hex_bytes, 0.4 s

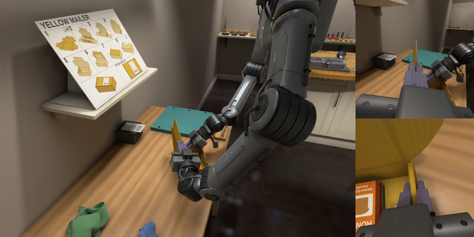R 28 706 878, -70 71 -11, -16 0 99, 13. L 8 523 689, -16 0 99, 97 17 15, 2. Base. Camera 1569, 0 51 86, 100 0 0

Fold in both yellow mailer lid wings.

800800800800800800FF67F78AD8037FC7E9BD8FFA800800800
